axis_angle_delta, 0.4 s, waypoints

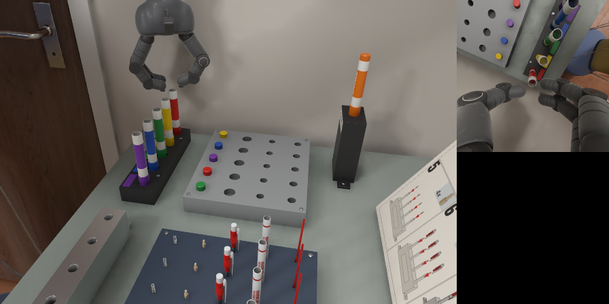R 571 142 106, 0 -1 -100, -100 -9 0, 22, tips 0 -23 159, 15 21 160, -15 21 160. Camera 633 -598 418, 6 83 -55, 100 -8 -1

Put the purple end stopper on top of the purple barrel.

position: 5.2 -8.0 0.7; gripper: 2.6; thumb: 0.0 -0.2 0.0; index: 0.0 0.3 0.0; middle: 0.0 0.3 0.1
